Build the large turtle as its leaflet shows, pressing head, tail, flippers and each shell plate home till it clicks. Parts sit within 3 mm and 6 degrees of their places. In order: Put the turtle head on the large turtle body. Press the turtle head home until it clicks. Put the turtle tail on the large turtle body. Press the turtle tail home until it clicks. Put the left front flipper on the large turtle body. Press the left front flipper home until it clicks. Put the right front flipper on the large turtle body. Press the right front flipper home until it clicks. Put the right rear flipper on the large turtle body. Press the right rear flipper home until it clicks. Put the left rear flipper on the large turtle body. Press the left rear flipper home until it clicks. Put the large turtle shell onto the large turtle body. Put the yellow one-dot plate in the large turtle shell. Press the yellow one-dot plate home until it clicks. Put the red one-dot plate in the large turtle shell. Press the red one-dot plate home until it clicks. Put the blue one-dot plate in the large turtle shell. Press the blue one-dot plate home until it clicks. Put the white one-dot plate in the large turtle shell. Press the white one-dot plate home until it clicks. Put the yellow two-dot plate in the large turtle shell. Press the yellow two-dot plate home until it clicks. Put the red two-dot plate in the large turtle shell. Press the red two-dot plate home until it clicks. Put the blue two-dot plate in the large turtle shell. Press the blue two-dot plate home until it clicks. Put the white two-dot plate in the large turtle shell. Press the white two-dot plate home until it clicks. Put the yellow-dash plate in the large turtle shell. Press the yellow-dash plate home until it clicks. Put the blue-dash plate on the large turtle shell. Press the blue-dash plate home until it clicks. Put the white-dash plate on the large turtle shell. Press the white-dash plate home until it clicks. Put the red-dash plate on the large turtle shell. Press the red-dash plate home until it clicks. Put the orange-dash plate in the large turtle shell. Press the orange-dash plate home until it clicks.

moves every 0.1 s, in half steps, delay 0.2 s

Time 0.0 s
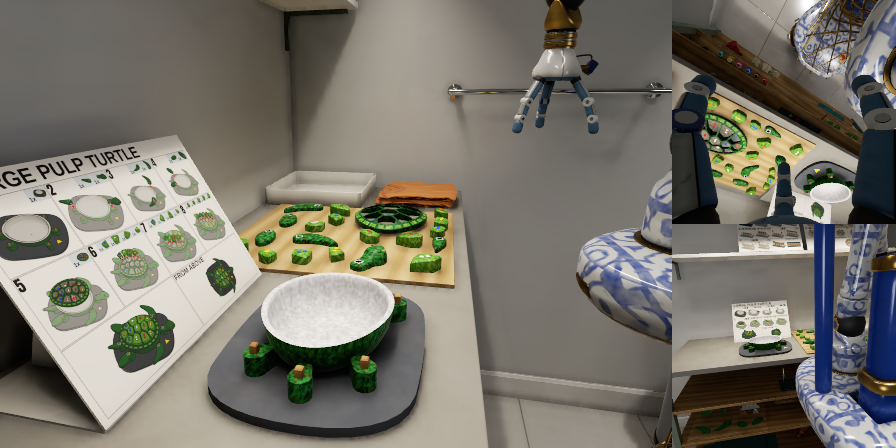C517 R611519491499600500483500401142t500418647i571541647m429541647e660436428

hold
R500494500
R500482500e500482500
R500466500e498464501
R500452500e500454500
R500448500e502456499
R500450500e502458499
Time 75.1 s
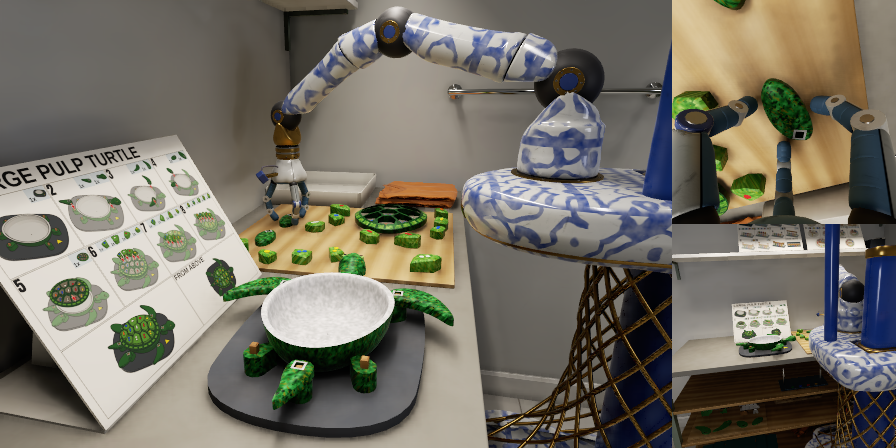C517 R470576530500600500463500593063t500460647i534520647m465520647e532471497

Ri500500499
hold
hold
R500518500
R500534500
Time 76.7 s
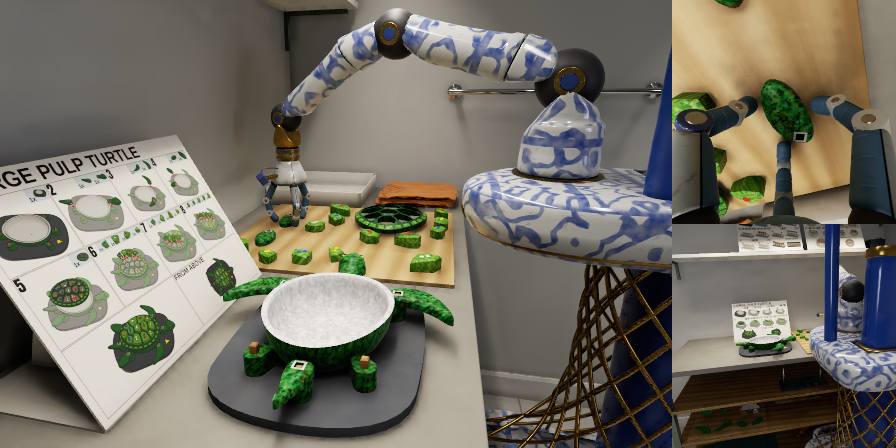C517 R470578530500600500463500593063t500460647i535520647m466520647e532473497

R500480500
R500492500
hold
hold
R499512498502504499500
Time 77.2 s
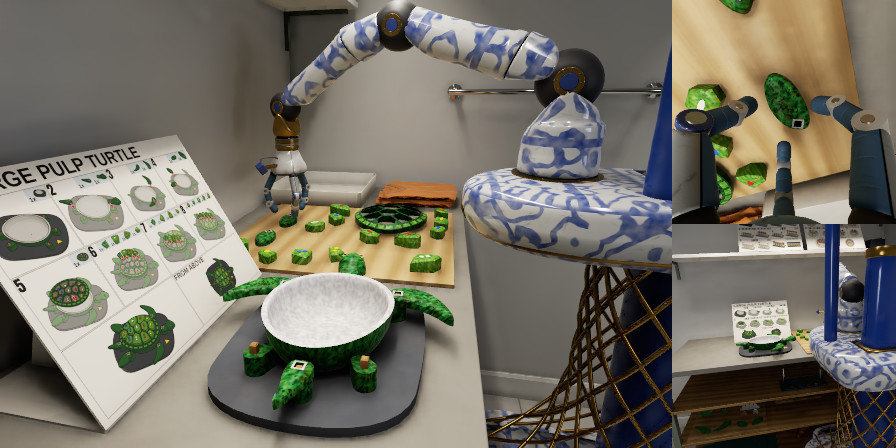C517 R470572530500600500463500593063t500460647i534520647m466519647e533470497

R499526496502506499500
R499532496
R499530498
R500518500
R500508500
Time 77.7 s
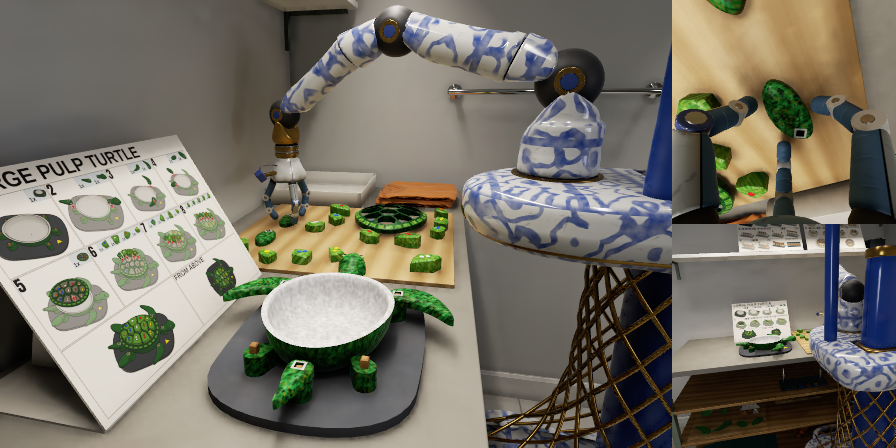C517 R470578529500600501466500594063t500460647i534520647m466519647e531474497

hold
hold
Rt500506500i495497500m505497500
Rt500511500i491494500m510495500
R502500499t500502500i497498500m503498500
Rt500505498i491495498m507496498
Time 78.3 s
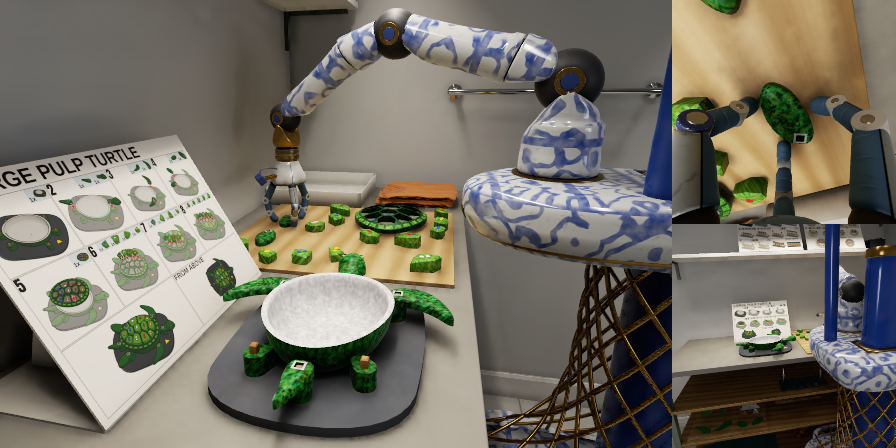C517 R469579529499600501466499594055t500465647i532518647m470517647e531474497

R502486499t500504499i492495498m507496498
R500462500t500506499i492495498
R499434498
R502418493500496500500i492496498
R507422477
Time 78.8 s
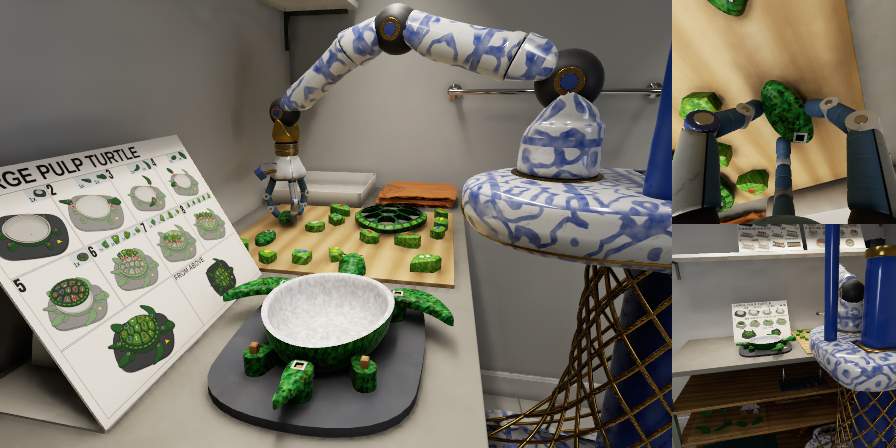C517 R469572529500600501466499594048t500468646i529516646m473515646e533469496

R514440451499494498500
R519460422499494498500
R526480399499492498500
R530492385500492500500
R532498378500490500500
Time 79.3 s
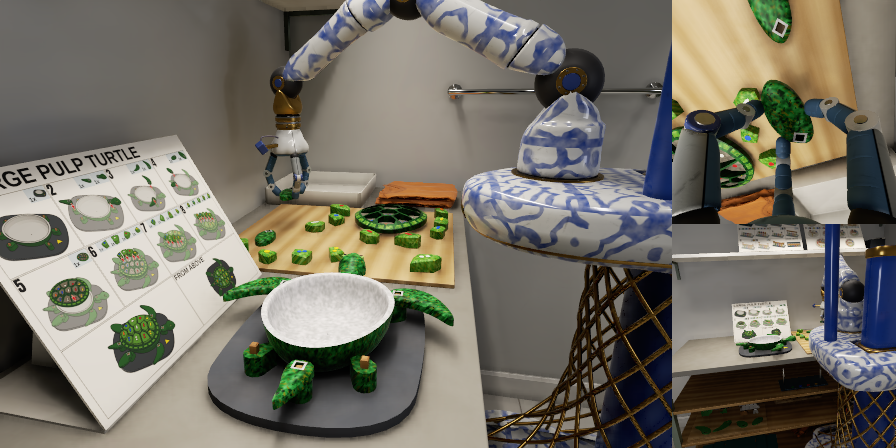C517 R474558514500600501461499592048t500468646i529516646m473515646e537453487

R533500376499490498500
R531500376499490498500
R531500376499490498500
R531500376500488500500m507499498
R533502376498488501500
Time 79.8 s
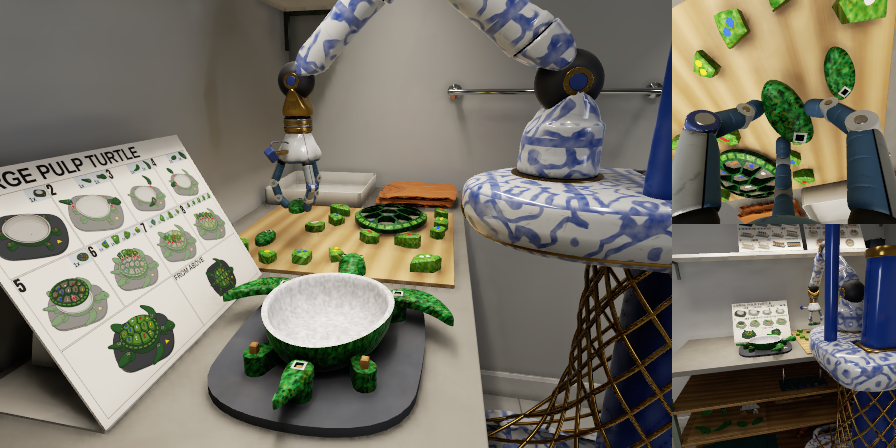C517 R482558482500600501453499588048t500468646i529516646m473515646e542442470

R533502374497488499500
R531500376499488498500
R532500378500488500500
R534500378500488500500
R532500378500488500500e512496448
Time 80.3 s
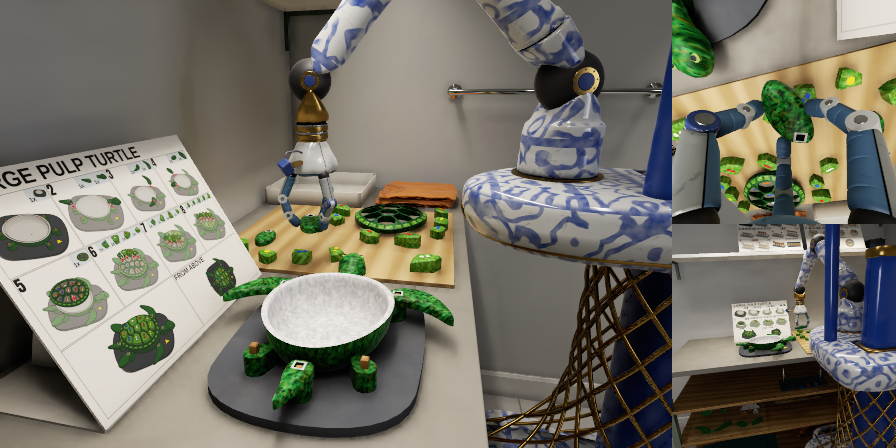C517 R491559449500600501443499582048t500469646i529516646m473515646e547437454

R530502377499488498500
R531502376499488498500
R532502378500490500500
R531500376500490500500
R531502376500488500500
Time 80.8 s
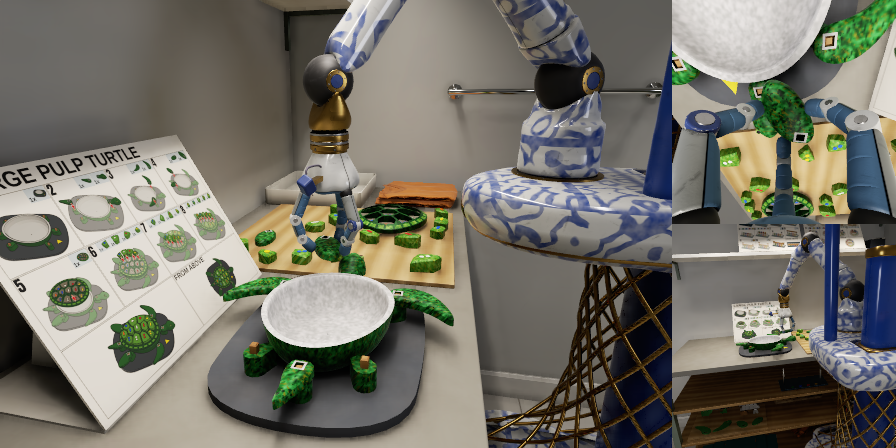C517 R500559417500600502435499576048t500469646i529516646m473515646e551437439

R531502376498488501500
R532500378498490501500
R534500378500490500500i492497498
R531502376500490500500
R530502377498492501500
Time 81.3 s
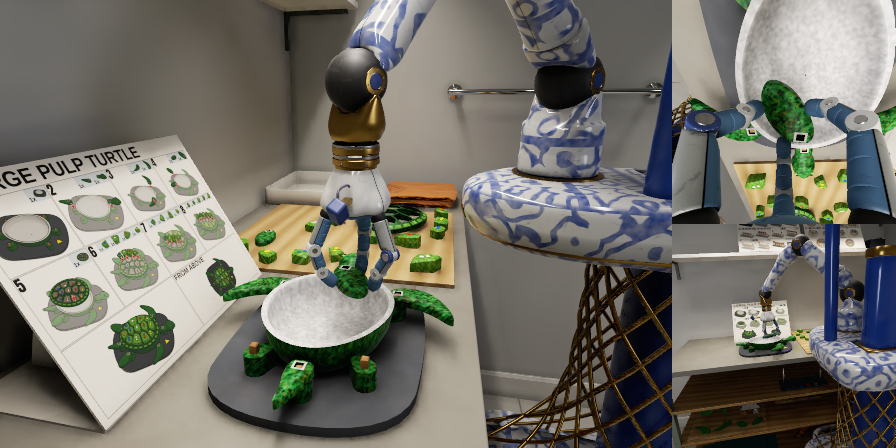C517 R509559385500600502428498569048t500469646i529516646m473515646e555442423

R530504379498492501500
R529506388498494501500
R524514410500494500500
R514524445
R506524473
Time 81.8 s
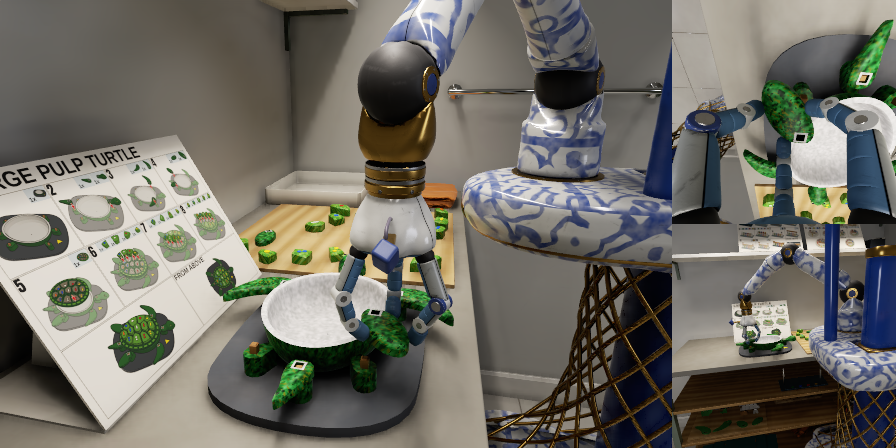C517 R517561356500600502424499565048t500469646i529517646m473515646e559453408

R503514491
hold
R501500502498500501500
R498498501
hold
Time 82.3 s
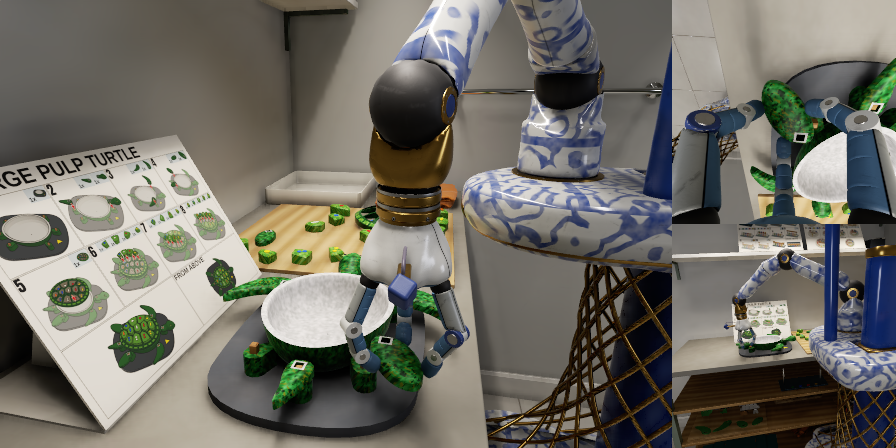C517 R518564352500600502423499564048t500469646i529517646m473515646e559457405

R493502504t500507498i487494496m511496497
R482506510497498499500t500512496i482491493m516494494
R475510514m517493494
R475510514497498499500i482491493
R482508510497498499500t500508497i481491493m516495494
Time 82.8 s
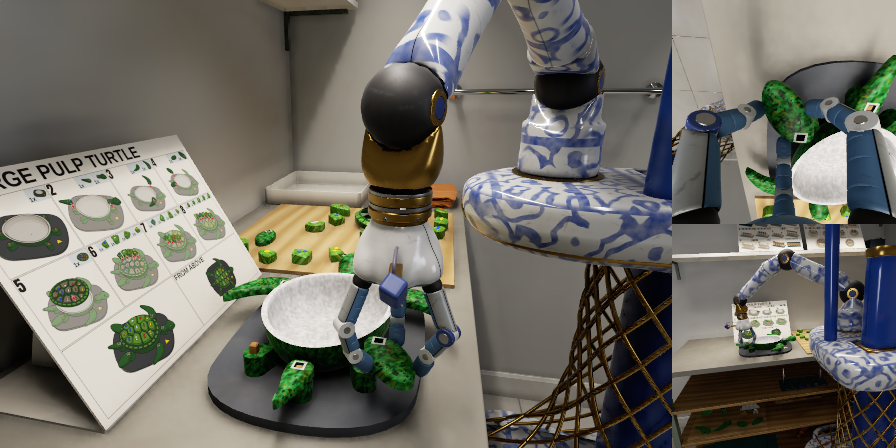C517 R515566354500600501423500564044t500472645i529517646m474514646e556458407

R491506505m516496494
R499508503i482491493
R501508502m517497494
R500508500
R500510500
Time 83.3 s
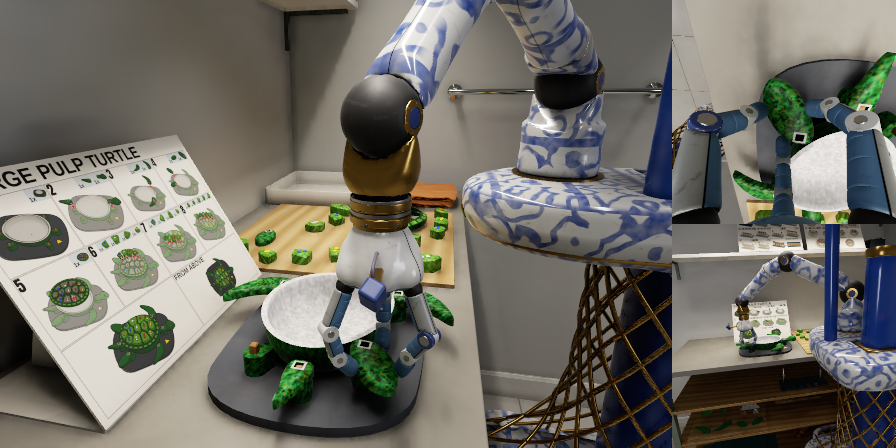C517 R512568355501600500422501563044t500472645i529516646m474514646e554459407

R502510499
R500512500
R500510500i487495495m510494496
Rt500504499i486495496m511493496
hold
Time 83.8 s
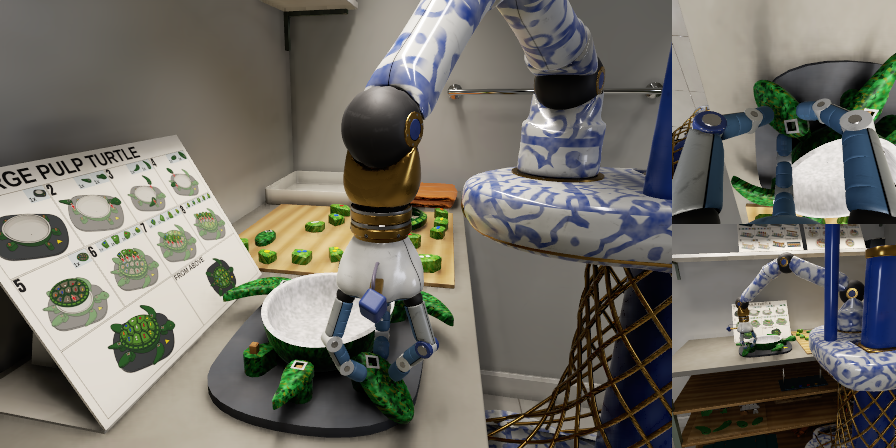C517 R512570355501600500422501563029t500480642i523509644m480511643e554461407

Rt500503500
hold
R500500500i488497495
Rt500497501i491499497m508499498
Rt500490503i500504500m499504501
Rt500483504i508508502m491509503
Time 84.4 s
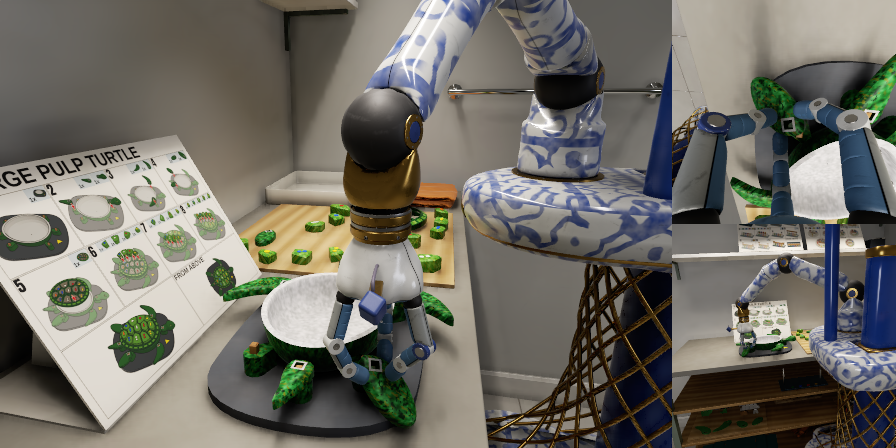C517 R512570355501600500422501563025t500483642i522507644m479507644e554461407

Rt500484503i510510502m489510502
Ri510510502m489511502
R500498500i505506501m495505501
Ri501502500
hold
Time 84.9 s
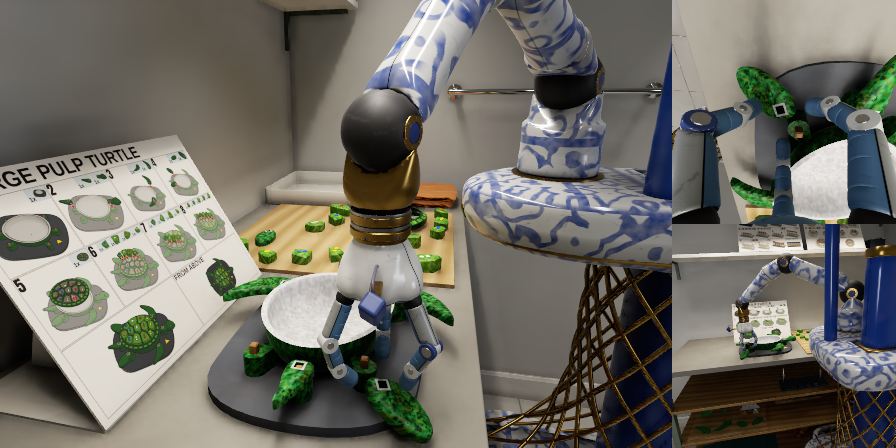C517 R512570355501600500422501563056t500465646i532518647m469518646e554461407

hold
hold
R505492496501498502500t500497500i502501500m498501500
R513484489504492505500
R524486482513472515500
R530494476523454524500
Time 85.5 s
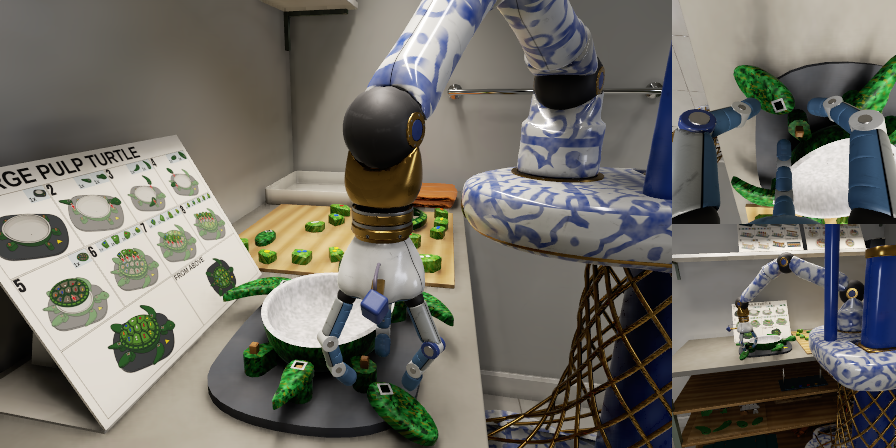C517 R513569354499600501421499561059t500462646i532519646m468519647e555460406

R533502472530444528500
R531506473531444526500
R523510480523462518500
R517516486511482509500
R508512493
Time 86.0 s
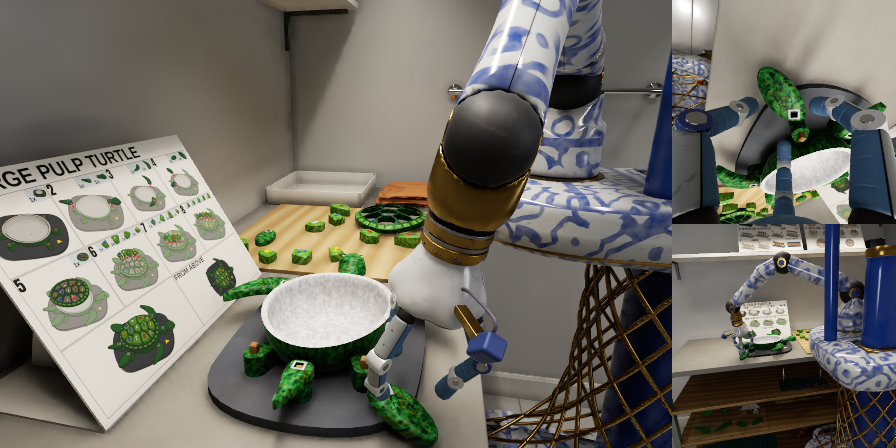C517 R520569348476596517406473521061t500462646i533519646m467519647e570462395

hold
hold
hold
R497514505500498500500
R494530508500496500500
R492538509500496500500
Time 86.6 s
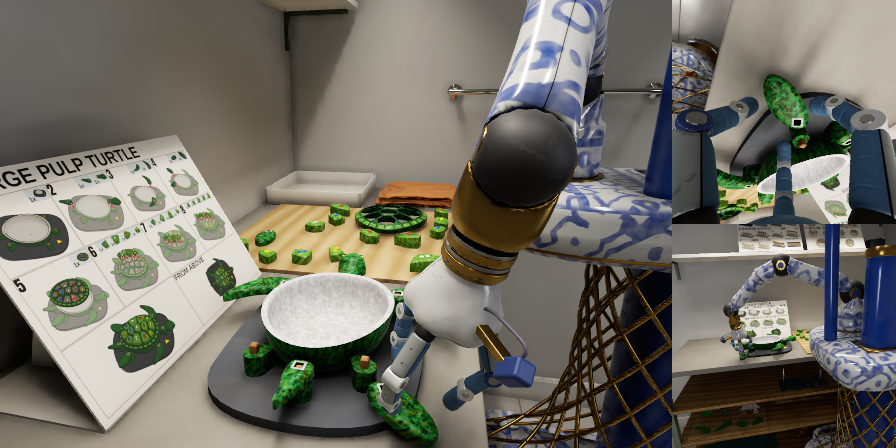C517 R521571348474595518406471519061t500462646i533519646m467519647e571464393

R492532509499496503500
R496520506
R499506503500498500500
hold
hold
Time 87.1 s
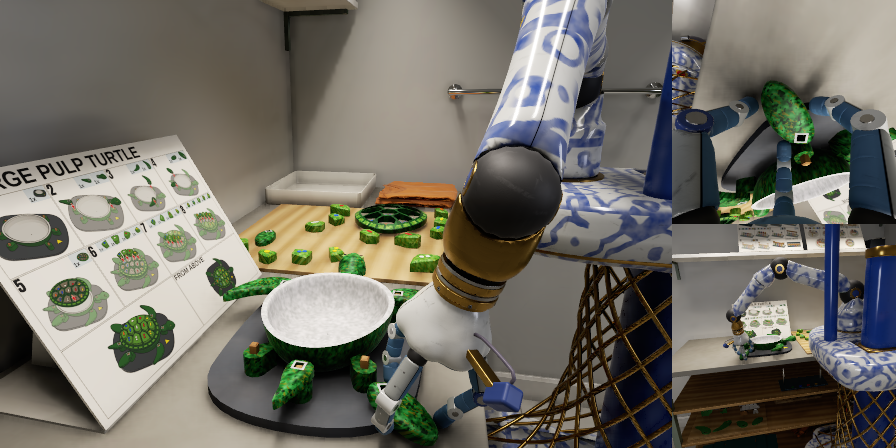C517 R520578349473595517406470516060t500462646i533519646m467519647e570468392

Rt500502501i498499500m503498500
Rt500507501i493496501m508496500
Rt500503500i499499500m502499499
Rt500504499i494496499m506496498
Rt500505498i492496497m508495497
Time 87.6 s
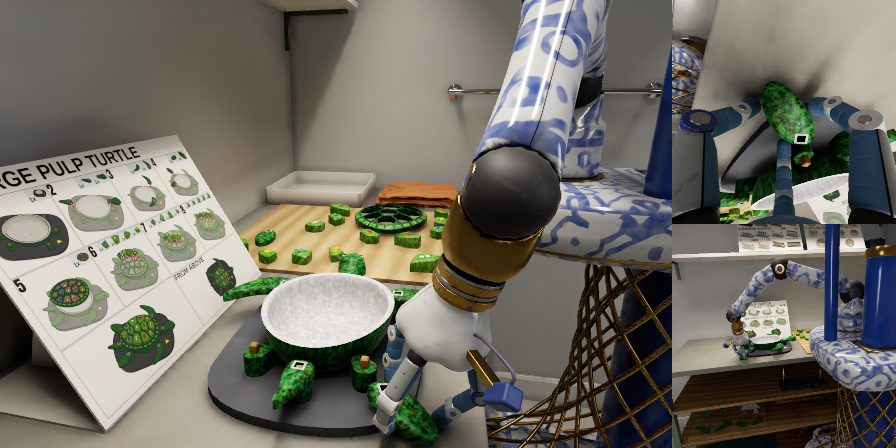C517 R520578349473595517406471515052t500467647i530517647m471517647e569468392

hold
R500498500m507497499
R502488499
R504478499m506499499
R505470496i493496498
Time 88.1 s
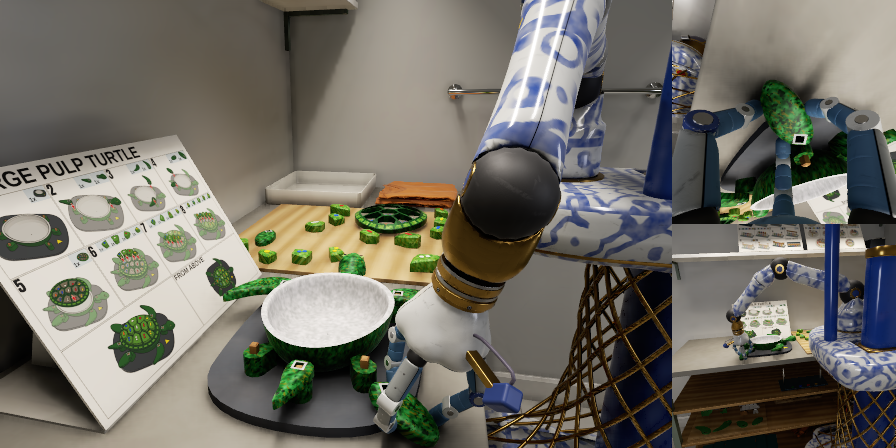C517 R520578349473595517406471515048t500468646i529516646m473514646e570467393

R505466496
R506464498
R504468499
R502480499
Rm507499498
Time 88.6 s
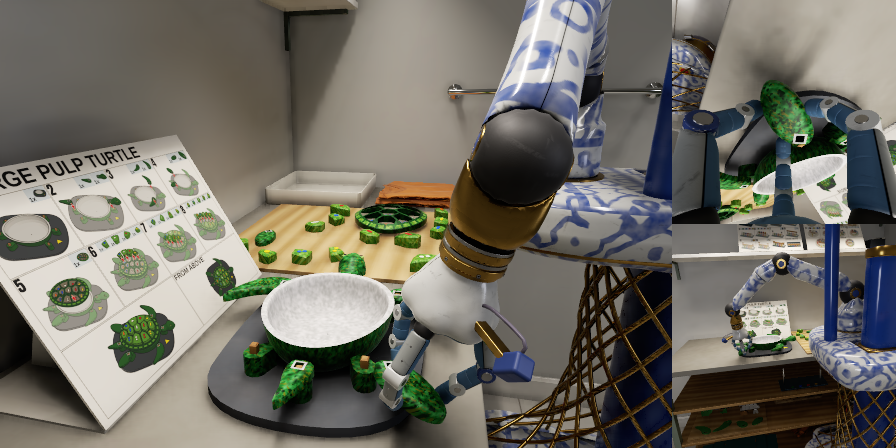C517 R521569349473595517406471515048t500468646i529516646m473515646e571462394

hold
hold
R500484500
R498468501
R495464504497504499500
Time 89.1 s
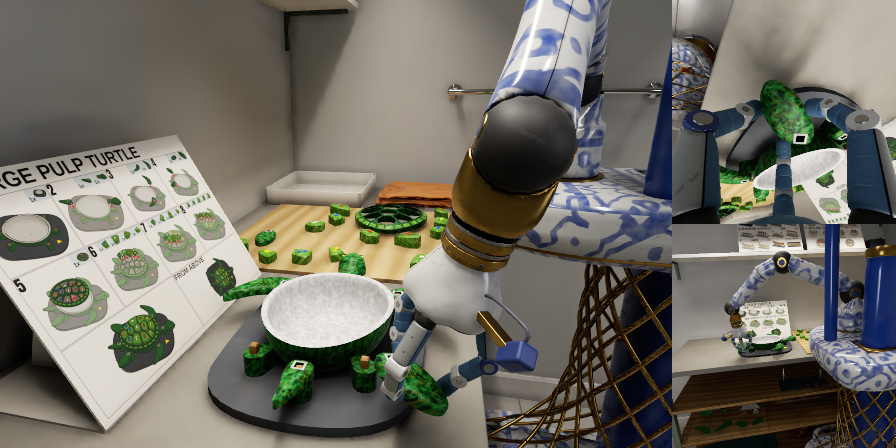C517 R521568349473595517406471515048t500468646i529516646m473515646e571461395

R492470509492512496500
R485478513484524490500
R480482517479536486500
R475492521474548479500
R474500523474552477500
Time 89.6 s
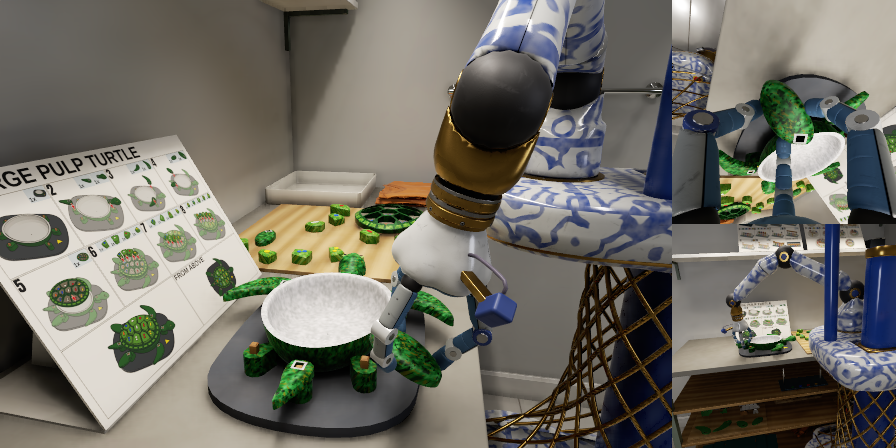C517 R518561351481598511408478533048t500468646i529516646m473515646e568455400

R472508524479542480500
R478514518487526487500
R485520511494512494500
R494524506i493498498
R499514503
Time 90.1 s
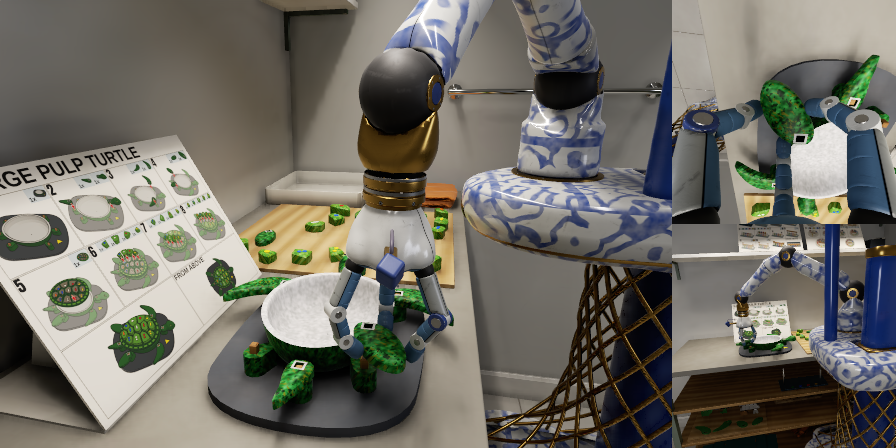C517 R513563355497600499421498561048t500468646i529516646m473515646e558455407

R501506502
Ri492497498
hold
R500500500t500504499i490496498m508498498
R500508500t500509497i485492495m514495495
R500514500t500511497i483491494m516493494
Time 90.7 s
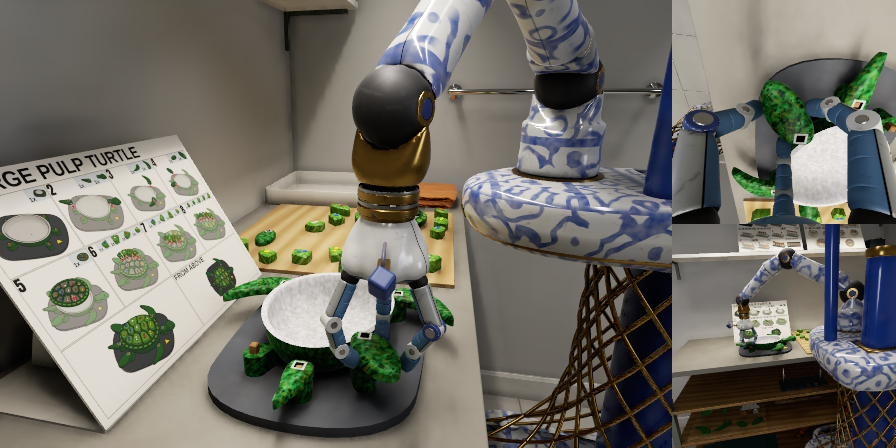C517 R513565356497600499421498561048t500468646i529516646m473515646e557456407

R500514500i482491494m517493494
R501510502m516494494
R501506502i482491494m516496494
R500506500
R500506500
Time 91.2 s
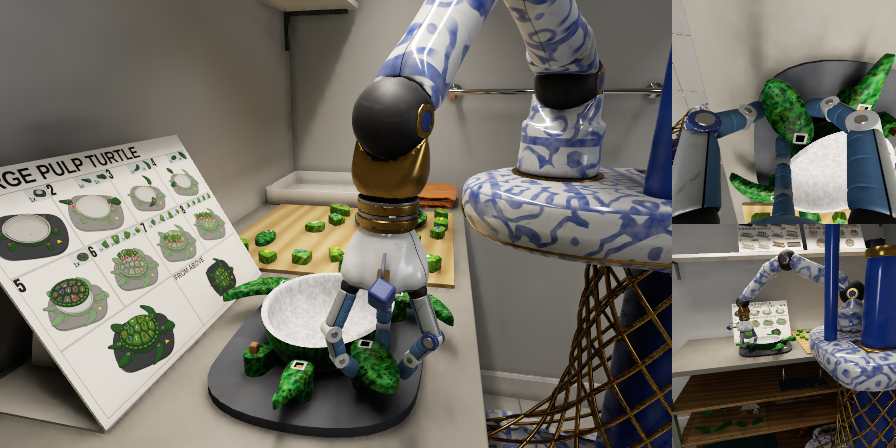C517 R513568356497600499421498561045t500471645i529516646m475513645e556458407

R500506500
hold
hold
R500500500m516497494
hold
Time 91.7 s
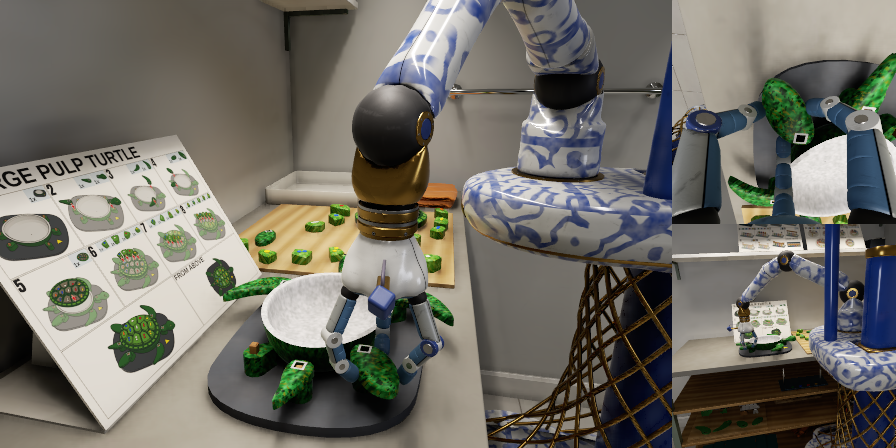C517 R513570356497600499421498561045t500471645i530516646m475514645e556459406

hold
R500502500
R500504500
R500506500t500507498m516497494
R500506500
hold
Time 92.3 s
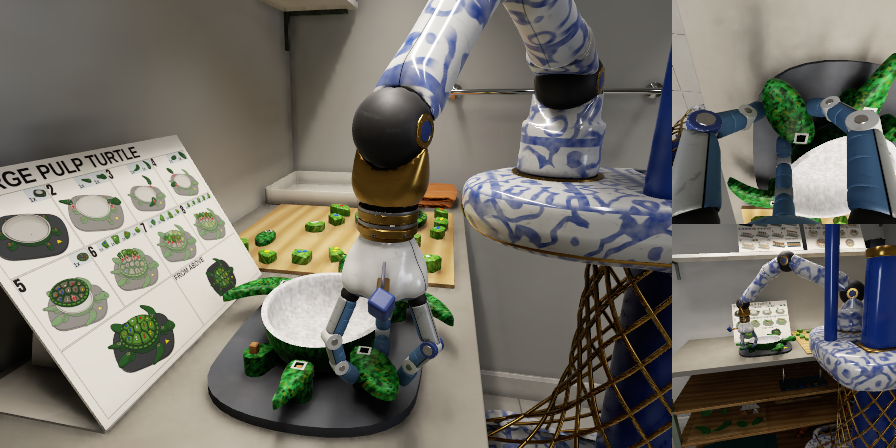C517 R513570356497600499421498561045t500471645i530516647m475514645e556459406

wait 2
Rt500503499i490496497m508499498
Rt500499500i499500500m501500500
Ri501500500m499500500
Rt500498500i501500500m499501500
Rt500498500i502501500m499501500
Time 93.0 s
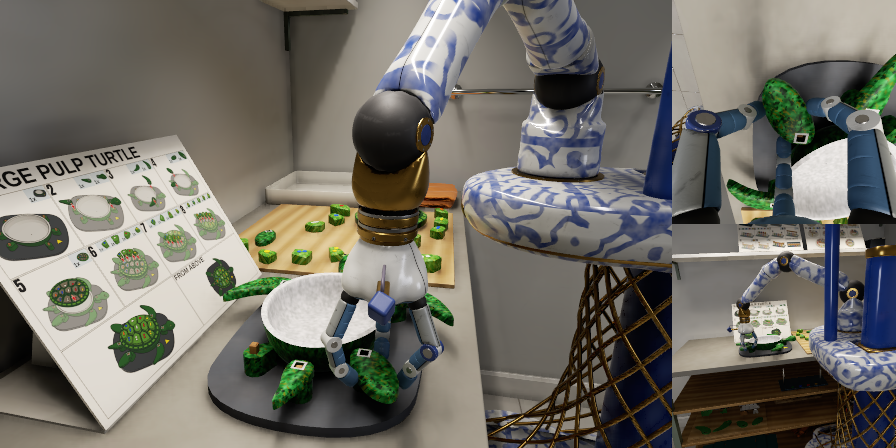C517 R513571356497600499421498561048t500470646i531517647m474514646e556459406

Rt500497500i502501500m498502500
Rt500495500i503502499m494504500
Rt500495501i502501500m494505501
Rt500495501i500501500m495503501
hold
